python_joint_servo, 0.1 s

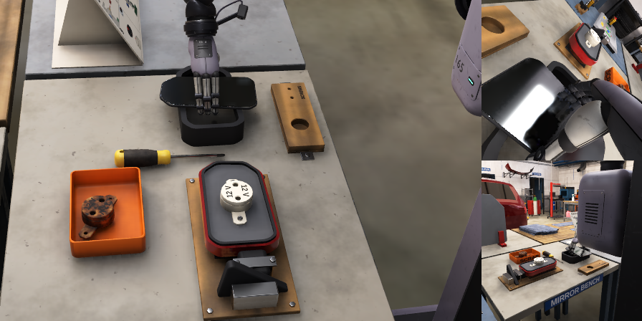R joints 103 53 23 67 -9 -59 -116, 452 -334 47, -8 -3 -100, 11 99 -4, 81, tips 13 -17 100, 18 93 102, 3 88 105, -10 92 101. Torso joints 809. Base. Camera 665 871 969, -17 -73 -67, -98 18 6
arm.servo_j([1.801, 0.917, 0.410, 1.162, -0.159, -1.023, -2.028])
arm.gripper.move(0.081)
arm.move_thumb(0.013, -0.017, 0.100)
arm.move_index(0.018, 0.093, 0.102)
arm.move_middle(0.003, 0.088, 0.105)
arm.move_ring(-0.010, 0.092, 0.101)
torso.move(0.809)
base.move(0.000, 0.000, 0.000)

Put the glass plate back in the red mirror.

arm.servo_j([1.891, 0.942, 0.376, 1.218, -0.189, -1.031, -1.995])
arm.gripper.move(0.080)
arm.move_thumb(0.012, -0.009, 0.102)
arm.move_index(0.017, 0.086, 0.104)
arm.move_middle(0.003, 0.082, 0.106)
arm.move_ring(-0.010, 0.091, 0.101)
